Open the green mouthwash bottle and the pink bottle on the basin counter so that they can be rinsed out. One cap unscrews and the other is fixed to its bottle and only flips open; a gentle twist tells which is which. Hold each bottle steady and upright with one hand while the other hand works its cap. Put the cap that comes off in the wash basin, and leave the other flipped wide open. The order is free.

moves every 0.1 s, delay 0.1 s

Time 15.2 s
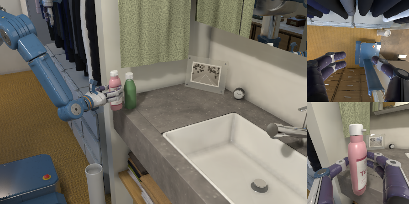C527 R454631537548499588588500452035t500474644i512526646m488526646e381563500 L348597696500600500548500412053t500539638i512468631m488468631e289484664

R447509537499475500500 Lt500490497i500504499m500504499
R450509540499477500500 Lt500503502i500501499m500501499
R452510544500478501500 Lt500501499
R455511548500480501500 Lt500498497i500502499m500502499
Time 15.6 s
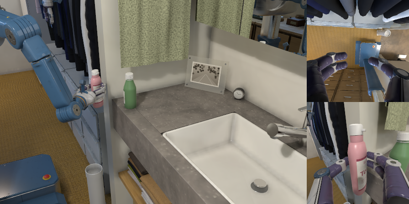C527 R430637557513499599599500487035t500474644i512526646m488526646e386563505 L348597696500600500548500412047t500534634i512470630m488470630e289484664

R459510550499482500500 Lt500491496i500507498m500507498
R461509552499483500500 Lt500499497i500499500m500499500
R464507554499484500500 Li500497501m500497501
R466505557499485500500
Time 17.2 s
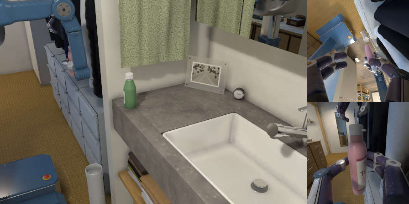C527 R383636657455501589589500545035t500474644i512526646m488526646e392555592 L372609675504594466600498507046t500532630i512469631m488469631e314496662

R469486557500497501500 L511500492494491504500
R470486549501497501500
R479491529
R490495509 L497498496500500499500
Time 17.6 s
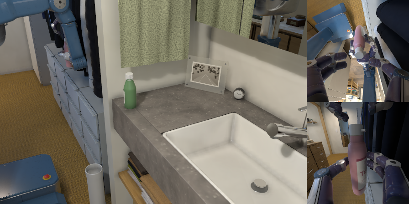C527 R373632673452500588588500548035t500474644i512526646m488526646e380552609 L373609674504593463599501512046t500532630i512469631m488469631e316498662

hold
L500499497
hold
hold
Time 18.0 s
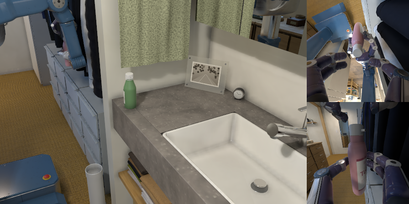C527 R374632673453500588588500547035t500474644i512526646m488526646e379552609 L374609673504593463599500513046t500532630i512469631m488469631e316498662

R496498500t500528489i500475491 L496498499
R496498500 L496497498
hold
hold
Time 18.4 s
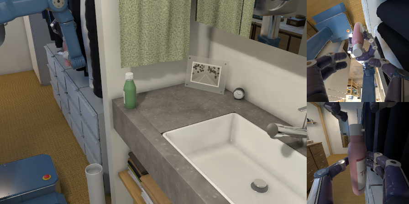C527 R373632674453500588588500547035t500474644i512526646m488526646e379552610 L373609674505593463599500513046t500532630i512469631m488469631e316497662

L498499498
R497498500
L498501498
L498510499
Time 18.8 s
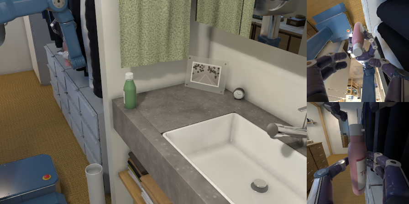C527 R373632674453500588588500547035t500474644i512526646m488526646e379552610 L373610674505593463599500513046t500532630i512469631m488469631e316497662

L498518500
L499522500500501500500
L498521500
L496517499
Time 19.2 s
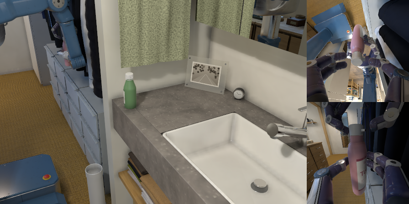C527 R373632674453500588588500547035t500474644i512526646m488526646e379552610 L373618675504593463599501512046t500532630i512469631m488469631e320501666

L494513497
L491506497
L490500497
L493495497
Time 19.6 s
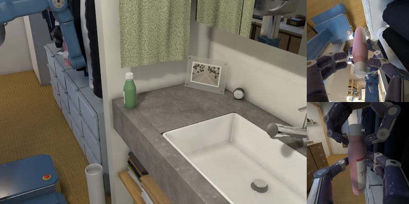C527 R373632674453500588588500547035t500474644i512526646m488526646e379552610 L370622674504593463599500512046t500532630i512469631m488469631e321502667

L496492497
L498490498
L497490498
L495489498
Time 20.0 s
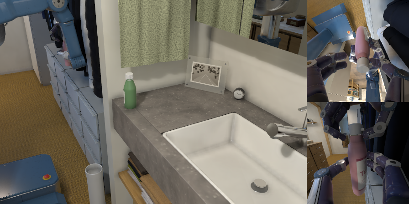C527 R373632674453500588588500547035t500474644i512526646m488526646e379552610 L370618674504593463599500512046t500532630i512469631m488469631e319500666

L492488497
L489489497
L487491496
L486492496
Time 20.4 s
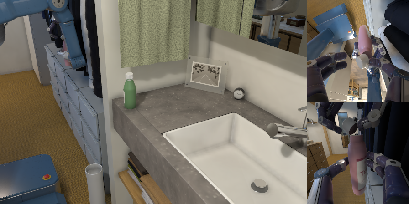C527 R373632674453500588588500547035t500474644i512526646m488526646e379552610 L366614674504593463599500512046t500532630i512469631m488469631e315497664

L486494497
L485496497
L485498497
L485501497
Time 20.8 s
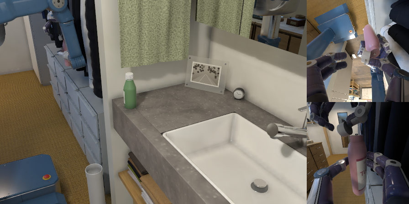C527 R373632674453500588588500547035t500474644i512526646m488526646e379552610 L360613673504593463599500512046t500532630i512469631m488469631e311494665

L488500497
L496488498
L503477498
L506472498
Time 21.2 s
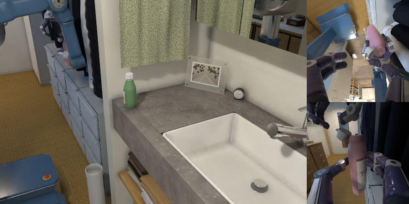C527 R373632674453500588588500547035t500474644i512526646m488526646e379552610 L359609673504593463599500512046t500532630i512469631m488469631e307492663

L504475498
L502485499
hold
hold
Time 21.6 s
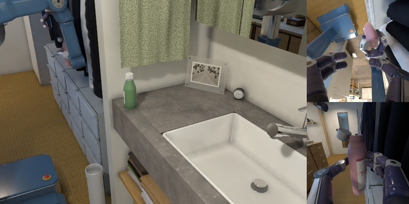C527 R373632674453500588588500547035t500474644i512526646m488526646e379552610 L360602673504593463599500512046t500532630i512469631m488469631e305490661

L499499498
R500500495
R505503482500501500500
R511508467500503500500
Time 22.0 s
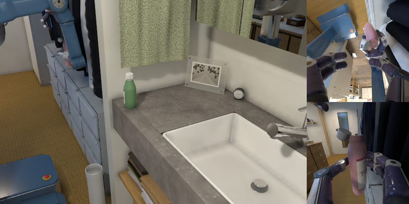C527 R374633671453500588588500547035t500474644i512526646m488526646e381553607 L360602673504593463599500512046t500532630i512469631m488469631e305490661

R517511453500505500500
R522514444500506500500
R523514441500507499500
R521513440500508499500
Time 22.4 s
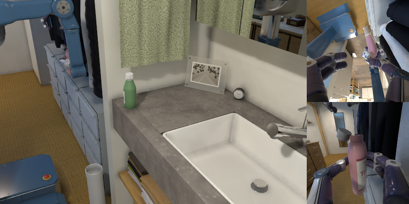C527 R384638650461500592592500539035t500474644i512526646m488526646e394557589 L361602673504593463599500512046t500532630i512469631m488469631e305490661

R520512440499509500500
R520511439499510500500
R521510437500510500500
R520508438500510500500
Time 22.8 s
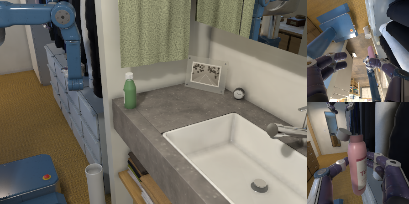C527 R394643625475500597597500525035t500474644i512526646m488526646e402562563 L361602673504593463599500512046t500532630i512469631m488469631e305490661

R520506438499511500500
R520503437499511500500
R522500438500511500500
R523497438500512500500
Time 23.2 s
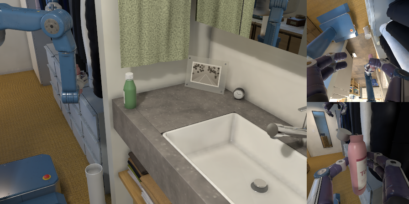C527 R406645596493500600600501507035t500474644i512526646m488526646e400564536 L361602673504593463599500512046t500532630i512469631m488469631e305490661

R525493438499513500500
R527491440499513500500
R529489442500513500500
R531487443500514500500
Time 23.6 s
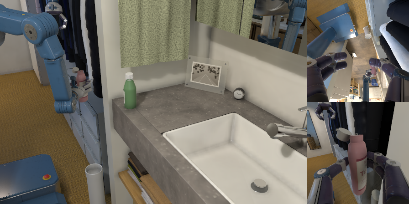C527 R419642572512501599599501488035t500474644i512526646m488526646e391563513 L361602673504593463599500512046t500532630i512469631m488469631e305490661

R534485445500516500500
R536484448500517500500
R539483451500519499500
R542483454500520499500
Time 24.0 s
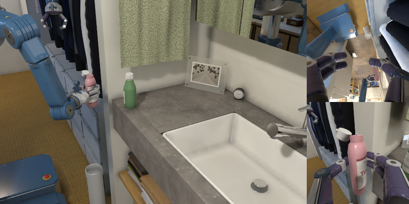C527 R436638551536501593593500464035t500474644i512526646m488526646e381562499 L361602673504593463599500512046t500532630i512469631m488469631e305490661

R545483458500521500500t500527490i500475490
R547482461500522500500
R548482465500523500500
R550482465500524500500
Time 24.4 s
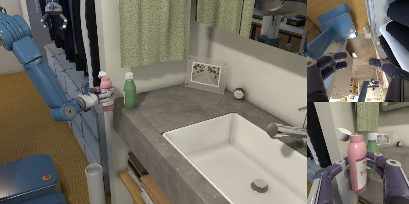C527 R456633537560501580580500440035t500473645i512526646m488526646e378562496 L361602673504593463599500512046t500532630i512469631m488469631e305490661

R550482468500525500500
R549484471499525500500
R547485475499524500500
R545486479500523500500
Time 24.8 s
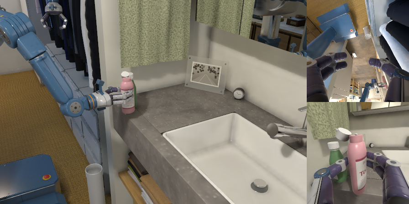C527 R478629525583501555555500417035t500473645i512526646m488526646e382560501 L361602673504593463599500512046t500532630i512469631m488469631e305490661

R540489483500523500500
R535493487500522500500
R531496490499521501500
R527501494499519501500
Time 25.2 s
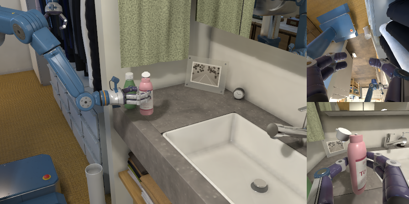C527 R495627518596501528528500404035t500473645i512525646m488526646e390560511 L361602673504593463599500512046t500532630i512469631m488469631e305490661

R522507497500517500500
R514514500500513500500
R506517502500508500500
R499516502
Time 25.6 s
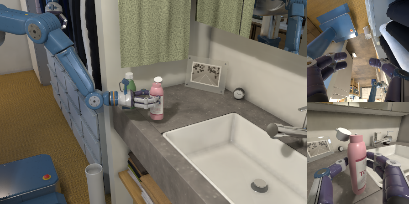C527 R503634517600501510510500400035t500473645i512525646m488526646e396566524 L361603673504593463599500512046t500532630i512469631m488469631e305490661

R496512501
R496506500t500520494i500484495m500485495
Rt500505499i500496499m500496499
Rt500499500i500501500m500501500
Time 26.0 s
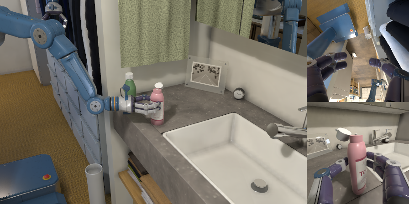C527 R503638517600501509509500400037t500472645i512526646m488526646e397570527 L361602673504593463599500512046t500532630i512469631m488469631e305490661

R497497499t500497500i500503500m500503500
Rt500494500i500506500m500507500
Rt500483500i500517500m500518500
Rt500486500i500515500m500515500
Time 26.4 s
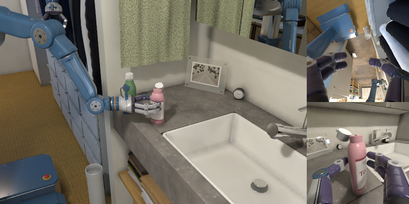C527 R503637518600501509509500400052t500464645i512533646m488534646e397570527 L361602673504593463599500512046t500532630i512469631m488469631e305490661

Rt500491500i500510500m500509500
hold
hold
hold
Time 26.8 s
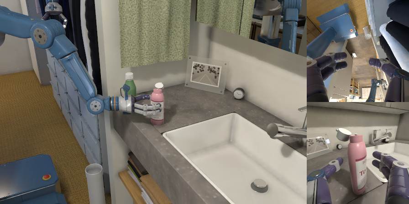C527 R503638518600501509509500400070t500456645i512543646m488543646e397570527 L361602673504593463599500512046t500532630i512469631m488469631e305490661

hold
hold
hold
R499497497
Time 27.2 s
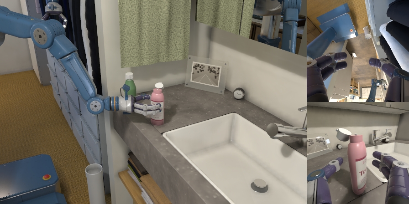C527 R503638518600501509509500400070t500456645i512543646m488543646e397570527 L361602673504593463599500512046t500532630i512469631m488469631e305490661

hold
hold
hold
R496497498
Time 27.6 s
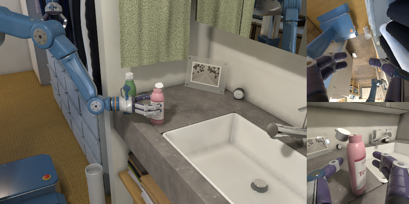C527 R503638517600501509509500400070t500456645i512543646m488543646e397571527 L361602673504593463599500512046t500532630i512469631m488469631e305490661

R488497497
R477497496499500500500
R466497496499498500500
R460499498499495500500t500494500i500506500m500506500
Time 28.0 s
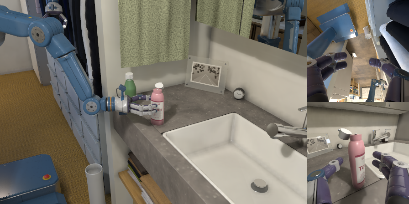C527 R494638517599502511511500401071t500455645i512543646m488543646e395566522 L361602673504593463599500512046t500532630i512469631m488469631e305490661

R458501503500488498500t500493500i500507500m500507500
R461503508500481497500
R466504511500477497500
R469504513500475498500
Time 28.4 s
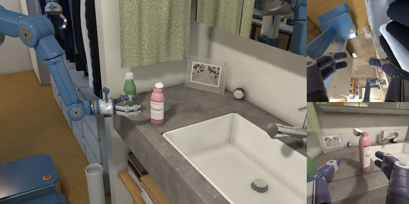C527 R478640521593498536536500407084t500449645i512550646m488549646e391566513 L361602673504593463599500512046t500532630i512469631m488469631e305490661

R471503516500474499500
R472503518499473500500
R473502521499473501500
R476501522499475502500
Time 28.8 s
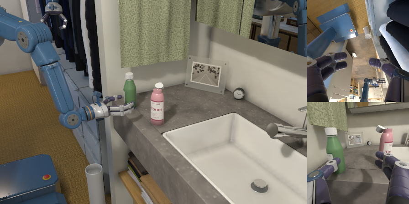C527 R468642529576498565565499424084t500449645i512550646m488550646e389571511 L361602673504593463599500512046t500532630i512469631m488469631e305490661

R480500520499479501500
R484499515499484501500
R490498508499490501500
R495498502
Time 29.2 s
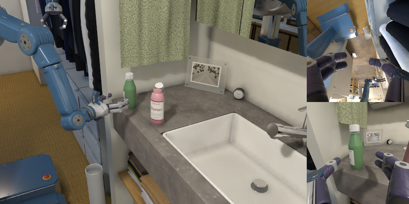C527 R462642536559500581581500441084t500449645i512550646m488550646e390573513 L361602673504593463599500512046t500532630i512469631m488469631e305490661

hold
hold
R506498509t500506500i500494500m500495500
R513500520
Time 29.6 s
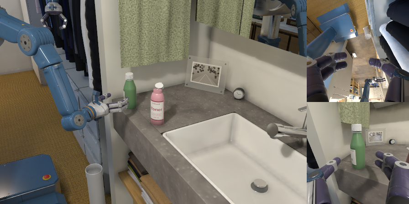C527 R463642538558500582582500442082t500450645i512549646m488549646e391574514 L360602673504593463599500512046t500532630i512469631m488469631e305490661

R517501526t500504500i500498500m500498500
R518501527t500511499i500493500m500493500
R517500526t500499500i500497500m500497500
R514500523t500507500i500490500m500490500
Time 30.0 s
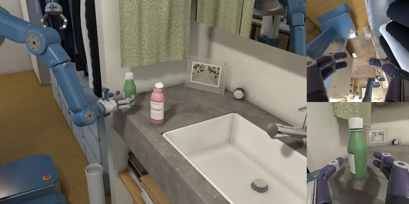C527 R472644551558500582582500442068t500457645i512542646m488542646e394576523 L361602673504593463599500512046t500532630i512469631m488469631e305490661

R507500513t500496500i500502500m500501500
hold
Rt500496500
Rt500505500i500495500m500495500
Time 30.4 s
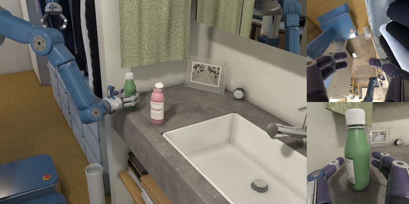C527 R473644553558500582582500442071t500455645i512543646m488543646e395578526 L361602673504593463599500512046t500532630i512469631m488469631e305490661

Rt500505500i500495500m500495500
Rt500505500i500495500m500495500
Rt500505500i500495500m500495500
Rt500505500i500495500m500495500
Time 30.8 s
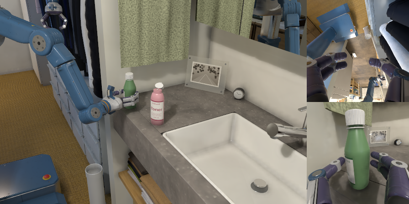C527 R473644553558500582582500442059t500461645i512538646m488537646e395577526 L361602673504593463599500512046t500532630i512469631m488469631e305490661

Rt500505500i500495500m500495500
Rt500505500i500495500m500495500
Rt500499500i500499500m500500501
Rt500511498i500492499m500492499
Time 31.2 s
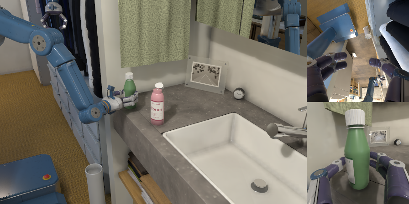C527 R473644553558500582582500442053t500464646i512534646m488534647e395577526 L361602673504593463599500512046t500532630i512469631m488469631e305490661

Rt500523494i500483497m500482496
Rt500533489i500476494m500475493
Rt500531489
Rt500532489i500475493m500474493
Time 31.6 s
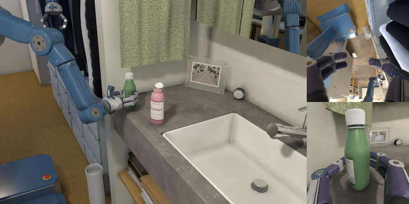C527 R473644553558500582582500442048t500467645i512533646m488533647e395577526 L361602673504593463599500512046t500532630i512469631m488469631e305490661

Ri500474493
Rm500474492
hold
Lt500504505i500495505m500495505
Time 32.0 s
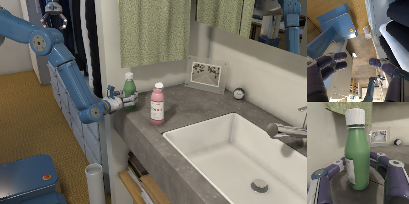C527 R473644553558500582582500442048t500467645i512532646m488532647e395577526 L361602673504593463599500512046t500533630i512469631m488469631e305490661

Lt500513513i500482514m500482514
R497497499 Lt500533516i500467516m500467516
Lt500532511i500465510m500465510
Lt500526502
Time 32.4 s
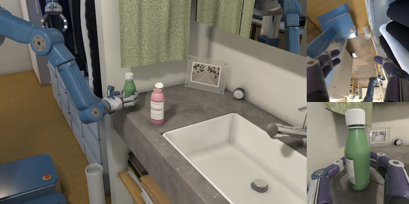C527 R473644553558500582582500442048t500467645i512532646m488532646e395577526 L361602673504593463599500512117t500566647i512432648m488432648e305490661

Lt500514499i500490499m500490499
hold
hold
R498487498 L498501499501508497500t500495500i500505500m500505500
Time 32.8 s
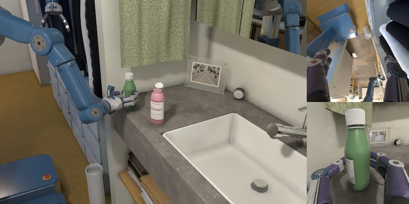C527 R473644553558500582582500442048t500467645i512532646m488532646e395577526 L361602673504593463599500512126t500576646i512427647m488427647e305490661

R496477496 L498503500502518493500t500488500i500512500m500512500
R485479488499501500500 L498505502502529490500i500512500m500512500
R471488480 L497506502502536488500t500491499i500511499m500511499
R455500477 L497508502503543486500t500493499i500511499m500511499
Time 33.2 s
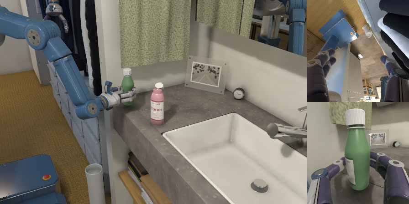C527 R468638549559501581581500441048t500467645i512532646m488532646e393568517 L361605674502593464596488473105t500563646i512440647m488440647e307491662

R445509480500498501500 L498509502503546485500t500494500i500511500m500511500
R440513493499495501500 L498509503503548485500t500494500i500512500m500512500
R439512509499492501500 L498509504503548485500t500493500i500513500m500513500
R444509526499488500500 L498509504503548485500t500492500i500512500m500512500
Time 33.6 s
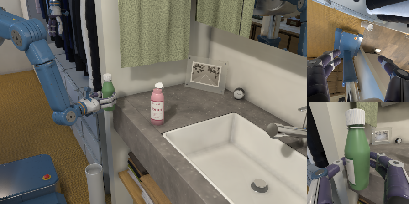C527 R445644546554502584584501446048t500467645i512532646m488532646e385566505 L360609676499595469552474419083t500555646i512455646m488455646e310493662

R450508537499485500500 L498510504502549485500t500491500i500505500m500505500
R457508545499483501500 L498510504502548486500t500491500i500505500m500505500
R461509549499481501500 L498510504502548487500t500491500
R464510553499480501500 L498509504502550487500t500491500
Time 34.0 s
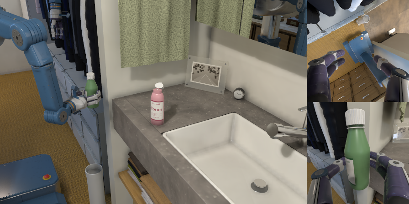C527 R426648565534502594594500466048t500467645i512532646m488532646e389567510 L360614678498596473481474405065t500544646i512462646m488462646e312495662

R466512554499480501500 L498509503502550487500t500498500i500504500m500504500
R468512555499480500500 L498510504502550487500t500489499i500511499m500511499
R469512555499481500500 L498510503502549487500t500496500i500502500m500502500
R471512555499482500500 L498509503502549488500t500488498i500506499m500506499
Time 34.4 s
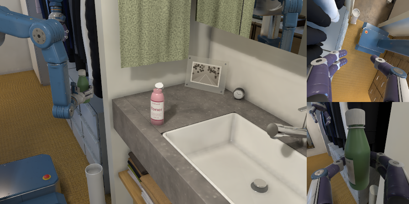C527 R410655591503504600600501497048t500467645i512532646m488532646e398571531 L360619681499598479414488451049t500535645i512469646m488469646e315496663

R472512557499482500500 L498509503502550489500t500502500i500495500m500495500
R474511557498484500500 L498509503502549489500
R474511558498484500500 L498509503502550489500i500495501m500495501
R475509557499485500500 L498508503503549490500
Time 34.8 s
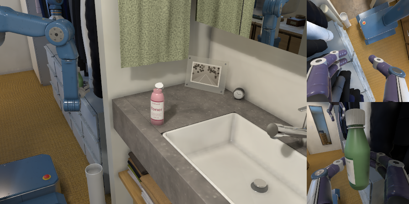C527 R399659613481505598598501519048t500467645i512532646m488532646e401575556 L360623683500598483401502512054t500536645i512465646m488465646e316498664

R475507558499486500500 L498508502503549491500
R474507559499487500500 L498509502503550491500
R475507559499487500500 L498509502503550491500
R474506559499488499500 L498508502503549492500
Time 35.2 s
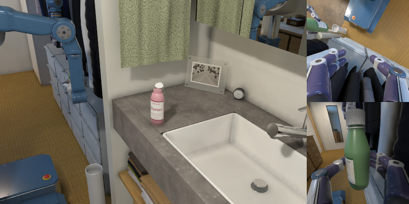C527 R386664641459506591591501541048t500467645i512532646m488532646e396579579 L360627685502599487442511580056t500537645i512464647m488464647e318499665

R473505559499489499500 L498508502504549493500
R472503557499490499500 L498507501504545494500
R470503557499490500500 L498507501503542494500
R468501556499491500500 L498505500502534495500
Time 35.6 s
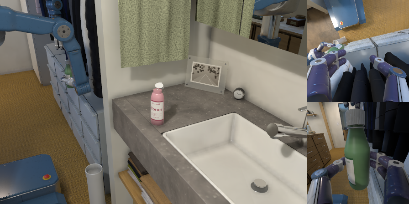C527 R373666665445507583583502555048t500467645i512532646m488532646e386583598 L359631687503600491502509600056t500537645i512464647m488464647e320501666

R468499556499492499500 L498504500502525497500
R471497548499494499500 L498501498502513498500
R476496539500496500500 L499500497501505499500
R486496521
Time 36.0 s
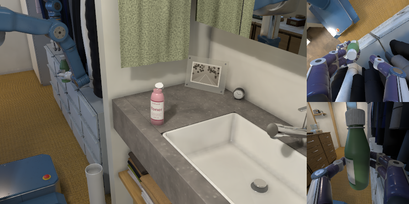C527 R362667683438508578578502562048t500467645i512532646m488532646e375587609 L359632688504600492519507598056t500537645i512464647m488464647e320502666

R496496506500500499500 L499499496
hold
hold
R498497498500501500500
